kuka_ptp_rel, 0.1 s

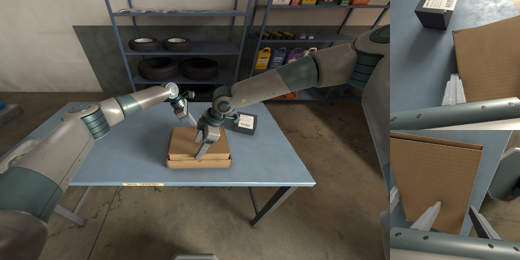R joints 111 24 -121 113 -79 45 -10, 548 -11 103, 5 31 -95, -100 -2 -6, 82. L joints 80 18 -85 64 102 -66 -48, 748 -8 51, 1 -50 -87, -100 -2 0, 0. Torso joints 650. Base. Head 0 42. Camera 140 0 581, 74 0 -67, 0 -100 0

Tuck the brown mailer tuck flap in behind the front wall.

R: PTP_REL {A1 -0.78, A2 0.04, A3 0.65, A4 -1.35, A5 2.22, A6 1.26, A7 -1.92}
R: GRIP(81.8)
L: PTP_REL {A1 0.01, A2 0.02, A3 0.00, A4 0.05, A5 -0.01, A6 0.01, A7 0.03}
